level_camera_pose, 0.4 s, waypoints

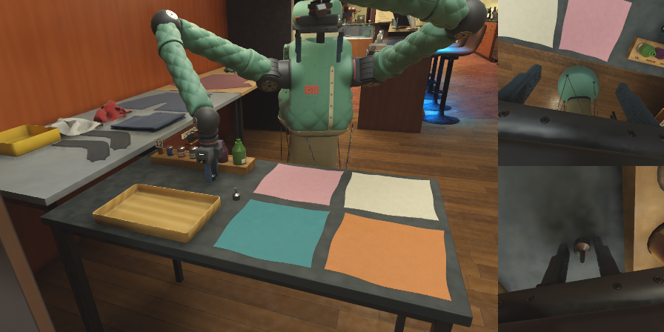R -156 510 1072, 0 100 0, 36 0 93, 37. L 206 122 1062, 0 100 0, -93 0 37, 110. Base. Camera 525, -2 41 91, 100 5 0
R461628518500600500536500593037 L552530515500600500407500537110 B500500500

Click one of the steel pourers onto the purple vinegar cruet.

R461628518500600500536500593000
